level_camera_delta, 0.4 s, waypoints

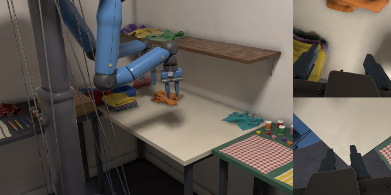R 96 534 1481, 5 100 7, 99 -5 10, 32. L -23 602 1930, 0 100 0, 68 0 -73, 94. Base. Camera 766, -2 34 94, 100 5 0

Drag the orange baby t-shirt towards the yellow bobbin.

R500500500 L527493509500516500500 B500500500
